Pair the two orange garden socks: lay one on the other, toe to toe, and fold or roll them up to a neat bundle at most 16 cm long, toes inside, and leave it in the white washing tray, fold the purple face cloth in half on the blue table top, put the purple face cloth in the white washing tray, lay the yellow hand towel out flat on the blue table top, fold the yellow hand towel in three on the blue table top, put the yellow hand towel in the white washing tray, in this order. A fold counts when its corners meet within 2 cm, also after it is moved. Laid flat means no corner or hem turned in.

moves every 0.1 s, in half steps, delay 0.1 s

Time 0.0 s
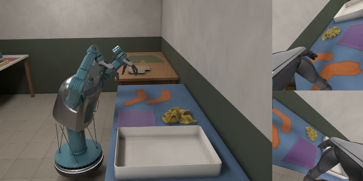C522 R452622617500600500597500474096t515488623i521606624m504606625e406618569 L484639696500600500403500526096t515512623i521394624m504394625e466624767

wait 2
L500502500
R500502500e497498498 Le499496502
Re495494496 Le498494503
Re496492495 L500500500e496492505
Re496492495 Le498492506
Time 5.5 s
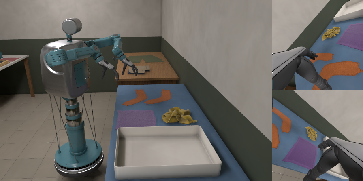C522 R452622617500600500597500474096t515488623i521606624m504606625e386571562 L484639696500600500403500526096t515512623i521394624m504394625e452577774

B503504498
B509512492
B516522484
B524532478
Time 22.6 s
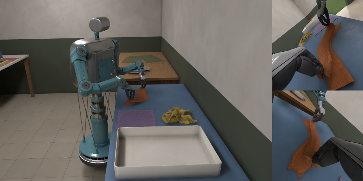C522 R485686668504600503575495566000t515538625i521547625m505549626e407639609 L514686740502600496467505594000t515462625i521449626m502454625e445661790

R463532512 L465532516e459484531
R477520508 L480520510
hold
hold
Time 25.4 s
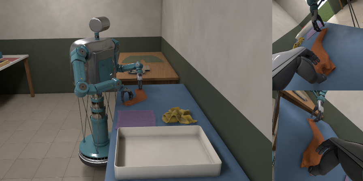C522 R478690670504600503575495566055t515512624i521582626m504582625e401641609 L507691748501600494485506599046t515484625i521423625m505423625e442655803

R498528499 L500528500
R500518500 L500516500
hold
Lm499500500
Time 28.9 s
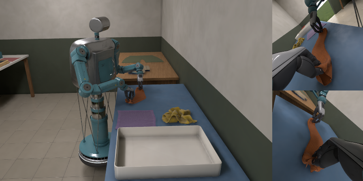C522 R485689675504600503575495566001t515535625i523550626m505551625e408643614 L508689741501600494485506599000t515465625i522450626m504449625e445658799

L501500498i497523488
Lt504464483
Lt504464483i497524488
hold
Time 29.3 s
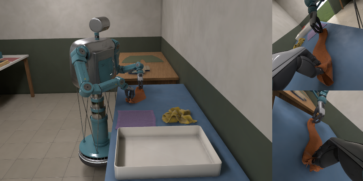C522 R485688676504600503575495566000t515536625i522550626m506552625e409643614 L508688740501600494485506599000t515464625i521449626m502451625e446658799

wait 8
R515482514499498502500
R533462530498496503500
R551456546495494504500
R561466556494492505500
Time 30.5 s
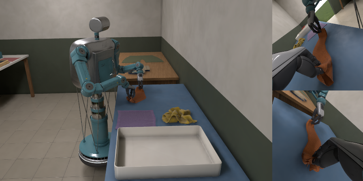C522 R488684678503600503574496567000t515536625i522550626m506552625e414642615 L508688740501600494485506599000t515464625i521449626m502451625e446658799

R567490561492492507500
R565516559492492507500t504535483
R556534552494492505500
R546542542498494503500
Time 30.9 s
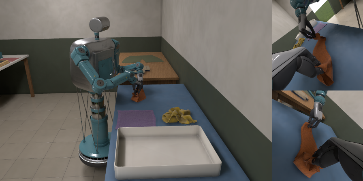C522 R501682690497600497570504571000t515536625i522550626m506552625e432640628 L508689740501600494485506599000t515464625i521449626m502451625e446658799

R534544531499496502500
R524540521497498500500
R513524510
R505508504
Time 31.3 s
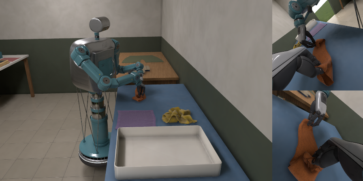C522 R509691697495600495568507573000t515536625i522550626m506552625e439639639 L508688740501600494485506599000t515464625i521449626m502451625e446658799

hold
hold
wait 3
R502500501t504533485i496479490m499491495
R505500504t502519492i498492496m498501498
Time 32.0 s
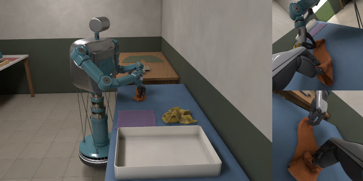C522 R510692698495600495568507573000t515536625i522550626m506552625e440639639 L508688740501600494485506599000t515464625i521449626m502451625e446658799

R505500506t500495498i499513500m498516500
R505500506t500482499i500523500m499522500
R505500504t501478500i499525499m500518500
R505500504m500512500
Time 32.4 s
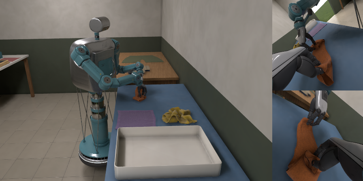C522 R511692699495600495568507573027t515526624i522567626m504569625e440639641 L508688740501600494485506599000t515464625i521449626m502451625e446658799

R504500505t500494500i499506499m500505500
R505500506i500501500
R512496511
R514486515e521482506
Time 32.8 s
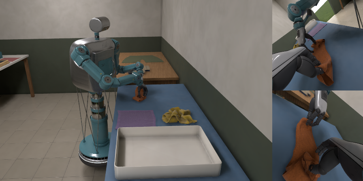C522 R512692700495600495568507573046t515516624i521577625m504577625e441639642 L508688740501600494485506599000t515464625i521449626m502451625e446658799

R502466504504500498500e510482480
R484452485508502493500
R459464461514504488500
R444486448518506483500
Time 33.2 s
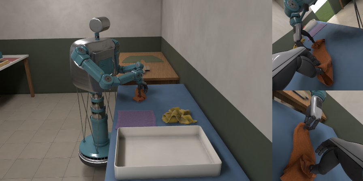C522 R511684700499600498568502573046t515516624i521577625m504577625e442636638 L508689740501600494485506599000t515464625i521449626m502451625e446658799

R446500449516506485500
R457502460514504488500
R476502479508502493500
hold
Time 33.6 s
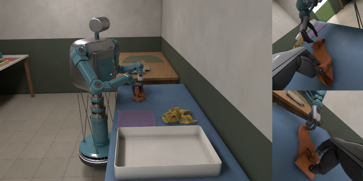C522 R501684690510599509570487570046t515516624i521577625m504577625e426642624 L508688740501600494485506599000t515464625i521449626m502451625e446658799

hold
hold
hold
R496516495
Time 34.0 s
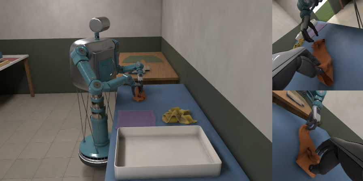C522 R501684690510599510570486570046t515516624i521577625m504577625e424643623 L508688740501600494485506599000t515464625i521449626m502451625e446658799

R492532491
R492540491
R495540494
R497536498
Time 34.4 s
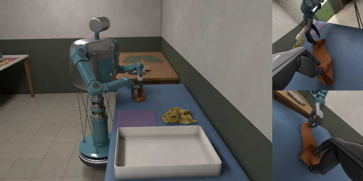C522 R499691689510599510570486570046t515516624i521577625m504577625e422644623 L508688740501600494485506599000t515464625i521449626m502451625e446658799

R498528499
R499516502i500499500
hold
Rm500501501
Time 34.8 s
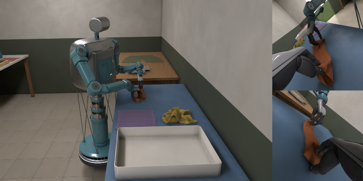C522 R499694689511599510570485570045t515516624i521577625m504576625e421645624 L508688740501600494485506599000t515464625i521449626m502451625e446658799

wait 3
R502506501t500505500i500496500m500496500
R503506502
R505506504i500496500m500496500
R505506504t500504500i500496500m500496500
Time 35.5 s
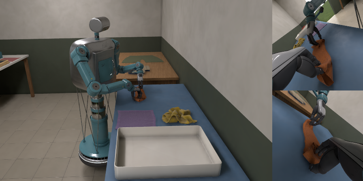C522 R500694689511599510570485570039t515519624i521574625m504573625e421645624 L508688740501600494485506599000t515464625i521449626m502451625e446658799

R502506504i500496501m500496501
R502506504t500503500i500496500m500497501 L500500500
R505506504t500503500i500496500m500496501
R505508504t500504500i500495500m500496500
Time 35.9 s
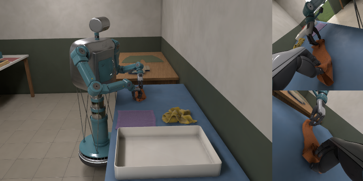C522 R501694690511599510570485570031t516523624i521569625m504568625e422645625 L508688740501600494485506599000t515464625i521449626m502451625e446658799

R503508502m500496500
R503508502t499504500i500496500m500496500
R503508502t499504500i500496500m500497501
R503508502t500504500i500496500m500497501
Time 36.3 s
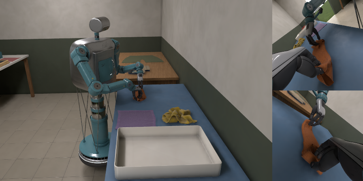C522 R502694691511599510570485570021t515527624i521563625m504562624e423645626 L508688740501600494485506599000t515464625i521449626m502451625e446658799

R503508502t500505500i500496500m500497501
R503508502t500505500i500496500m500496501
R503508502t500506500i500496501m500496501
Rt500506499i500496500m500496500
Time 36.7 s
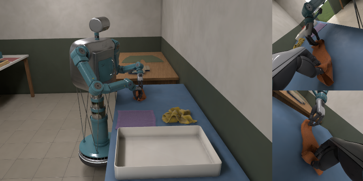C522 R503694692511599510570485570014t515530625i521559625m504558625e424645627 L508688740501600494485506599000t515464625i521449626m502451625e446658799

R500510500t500507499i500495500m500495500
Rt500503499i500494499
Ri500494499m500495500
R497508498i500499499m500495500
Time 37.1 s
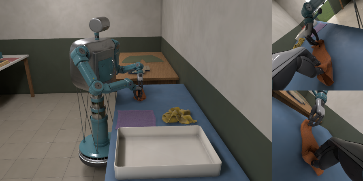C522 R503694693511599510570485570008t515530625i521554626m504552625e425645628 L508688740501600494485506599000t515464625i521449626m502451625e446658799

R500496500m500495500
R502482504t501509498i500495498m500499499
R505472506t502521493i499486495m500497497
R505468506t504531488i498480492m500493495
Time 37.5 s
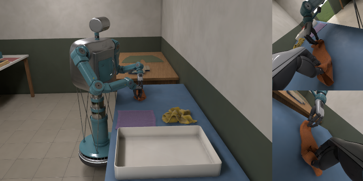C522 R504691693510599510570486570004t515532624i521552625m504549625e425645627 L508688740501600494485506599000t515464625i521449626m502451625e446658799

R504478505t504532485i498480490m501491494
Rt504532486i498480490m501490495
hold
Ri497479490
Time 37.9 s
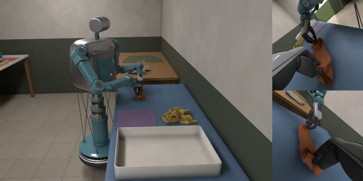C522 R504688694510599510571486570000t514535624i521551625m504549625e427644627 L508688740501600494485506599000t515464625i521449626m502451625e446658799

Rt505532485i498478489m501489494
Rm502489495
Ri497478489
hold
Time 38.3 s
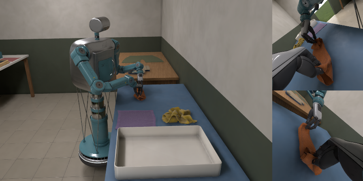C522 R504688694510599510571486570000t514535624i521550625m504548625e427644627 L508688740501600494485506599000t515464625i521449626m502451625e446658799

Rt505533485
Ri497478489
Rt505534485
R502492507497492500500i497477489m503490495
R508482513496480502500i497477488
R513476522494470501500t505534484i497476488m503489494
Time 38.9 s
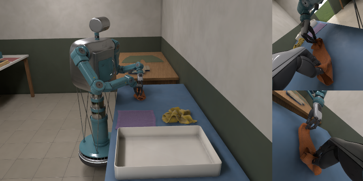C522 R504687694510599509569487571000t514536624i521550626m502547625e428643628 L508688740501600494485506599000t515464625i521449626m502451625e446658799

R514476525492466501500t505535484
R514482528492462501500
R515488526493462500500
R515496526493462500500
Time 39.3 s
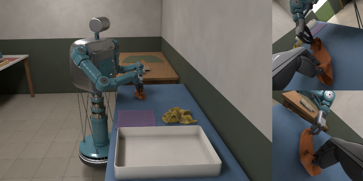C522 R507682699507600506550492586000t514535625i521550625m504547625e438637631 L508688740501600494485506599000t515464625i521449626m502451625e446658799

R512504527491462498500
R512514527492462497500
R512522527492464497500e537472543
R514532525492466497500e538468546
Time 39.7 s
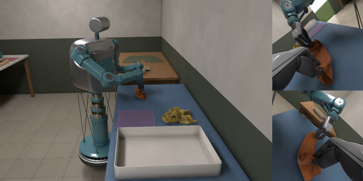C522 R510683705507600502524496597000t515535625i521550625m504547625e446632639 L508688740501600494485506599000t515464625i521449626m502451625e446658799

R513538522494468498500m501488493e530474553
R506530515497480498500e518488539
hold
hold
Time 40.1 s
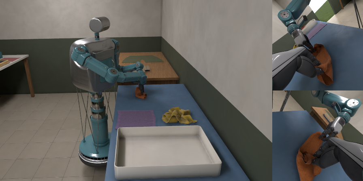C522 R512690710508600500502500600000t515535625i521550625m505548626e452627649 L508688741501600494485506599000t515464625i521449626m502451625e446658799

Rm500488493
hold
R500502500500498500500
hold
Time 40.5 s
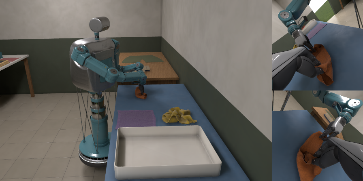C522 R512690710509600500502500600000t515535625i521550625m504547626e452627648 L508689740501600494485506599000t515464625i521449626m502451625e446658799

hold
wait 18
R502500501
R500500503t504530487i498482491m501493495
R501500506t501509496i500503500m500509500
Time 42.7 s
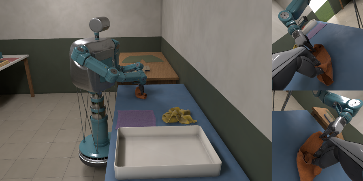C522 R512690710509600500501500600000t515536625i521550626m504548626e453627649 L508688740501600494485506599000t515464625i521449626m502451625e446658799

R500500507t500487500i500520500m500524500e506490499
R500500507t500480500i500523500m499526500e508488499
R501500506t501477500i499522498m500520499
R500500507t500488500i500511499
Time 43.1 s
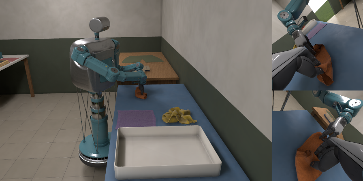C522 R512690711509600500501500600033t515523624i521571626m504572626e454625649 L508689740501600494485506599000t515464625i521449626m502451625e446658799

R500500507t500497500m500503500
R501500508
R501498518i500499500
R501492526
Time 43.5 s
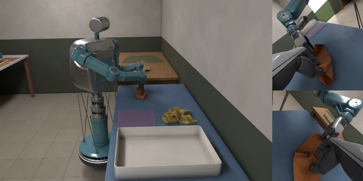C522 R513690713509600500501500600046t515516624i521577625m504577625e454625650 L508688740501600494485506599000t515464625i521449626m502451625e446658799

R498468513500502500500
R497448488500504500500
R493456450500506503500
R489478419501510506500 L500496497
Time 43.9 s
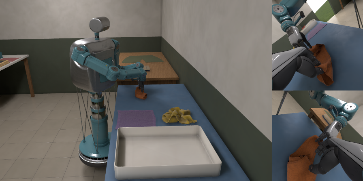C522 R512683713509600500503500600045t515516624i521577625m504577625e455623648 L508688740501600494485506599000t515464625i521449626m502451625e446658799

R488492403501512506500e473494420 L501480488504498501500
R487498400501512506500e471494423 L504462475507496500500
R487500400501512506500e467496430 L507450460512496501500
R486500402501510506500 L510446447512496501500
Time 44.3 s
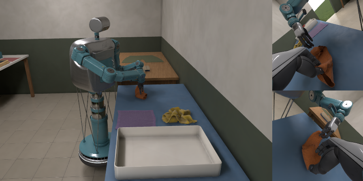C522 R509681693505600500512500599045t515516624i521577625m504577625e450622632 L508683737501600498483502599000t515464625i521449626m502451625e449658797

R486498402501510506500 L511452436509494502500e561510443
R487500405501512506500 L510468427508492503500e553510433
R489500419499510504500e466502462 L512484424506492502500e545508434
R491498438499506504500 L511498426504494501500e534504438
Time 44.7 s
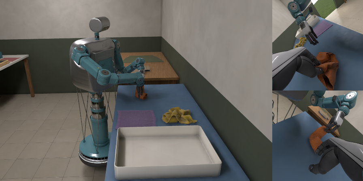C522 R506680672501600500520500598045t515516624i521577625m504577625e441621619 L510674723499600505479495598000t515464625i521450626m502451625e461660786

R495500466500504503500 L511512433504494501500
R500500487 L510524440504494501500e519498464
L506536452503494500500e517496488
L505542464502496501500
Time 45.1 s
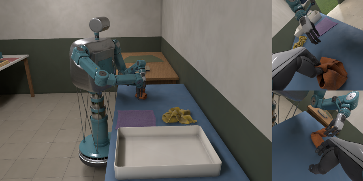C522 R505680666500600500523500597045t515516624i521577625m504577625e438622616 L513678709498600509474491596000t515464625i521450626m502451625e467661775

L505544474502498501500
L504538478500498500500
L501524488
hold
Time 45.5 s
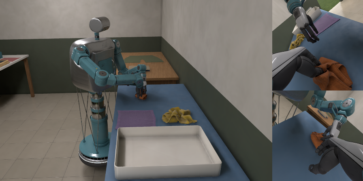C522 R505680666500600500522500597045t515516624i521577625m504577625e438622616 L513686704497599510473490596000t515464625i521450626m502451625e468661773

hold
L500500500
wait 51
Rt500497500i500503500m500503500 L501500496t504465484i497523488
Rt500492500i500509500m500508500 L502500494t503475490i498514494m502503497
